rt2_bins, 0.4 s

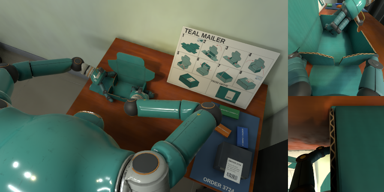R 483 -70 763, 74 6 -67, -8 100 0, 5, tips 0 -13 129, 12 10 128, -12 9 130. L 448 61 776, -3 -91 -41, -100 3 1, 126, tips 0 82 141, 12 -80 143, -12 -77 144. Base. Camera 22 -250 1644, 43 17 -89, 34 -94 -1

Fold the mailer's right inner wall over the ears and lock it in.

0 128 128 127 129 125 128 255 128 128 128 128 128 128 128 128 128 128 129 128 128 128 128 0 128 128 128 128 128 128 128 128 128 128 128 128
